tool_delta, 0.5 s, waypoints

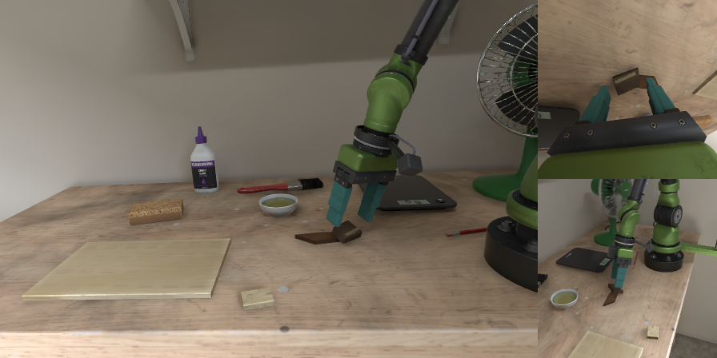R 129 237 541, -24 96 11, -85 -15 -50, 64. Camera 284, -2 29 96, 100 6 0

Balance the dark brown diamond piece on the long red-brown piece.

R501500524501498499500
